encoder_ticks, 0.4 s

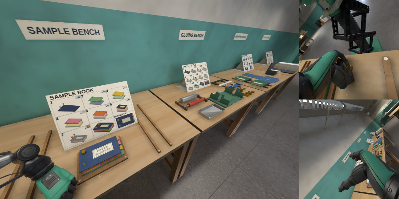R joints 45 78 66 144 81 -104 123, 202 -319 1459, 90 44 8, 41 -89 20, 96, tips 15 -12 123, 21 106 124, 4 106 125, -13 107 122, -28 104 102. L joints 81 83 -104 113 116 -70 -106, 293 290 816, 1 0 -100, 55 84 0, 6, tips 18 -31 107, 18 -60 108, 7 -44 69, -10 -41 61, -21 -40 55. Torso joints 262. Base. Camera 139 -9 1337, 85 -9 -53, -10 -100 1
2563,2933,2794,3683,2973,865,3445,96,15,-12,123,21,106,124,4,106,125,-13,107,122,-28,104,102,2969,2994,870,3335,3369,1256,842,6,18,-31,107,18,-60,108,7,-44,69,-10,-41,61,-21,-40,55,262,0,0,2048

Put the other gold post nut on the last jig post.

2563,2932,2794,3683,2973,865,3445,96,15,-12,123,21,106,124,4,106,125,-13,107,122,-28,104,102,2975,3001,877,3344,3370,1247,849,3,18,-32,106,19,-57,107,7,-44,66,-10,-42,58,-21,-41,53,262,0,0,2048
